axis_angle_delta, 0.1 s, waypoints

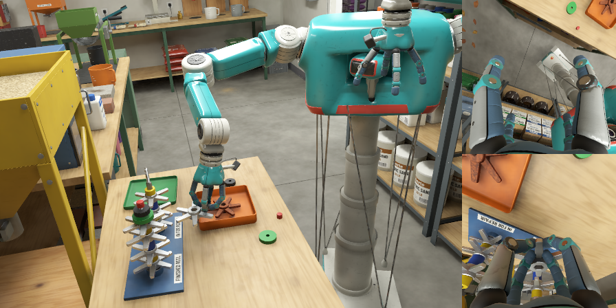R 507 -474 991, 16 -15 -98, 99 4 15, 16, tips 0 -13 122, 14 0 121, 0 16 123, -16 0 122. L 419 -18 1305, 0 0 -100, 0 -100 0, 126, tips 0 73 123, 73 0 123, 0 -73 123, -73 0 123. Base. Camera 1358 -209 1597, -87 -19 -46, -17 98 -8

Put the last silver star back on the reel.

right position: -1.2 -2.0 4.4; rotation: -0.65 -0.76 -0.04 0.6; gripper: 0.1; thumb: 0.0 1.8 -1.1; index: -2.5 0.0 -1.7; middle: 0.0 -2.9 -2.1; ring: 2.7 0.0 -1.8
left position: 0.0 0.0 0.0; rotation: -0.13 -0.99 -0.10 0.1
base: 0.1 0.0 0.0
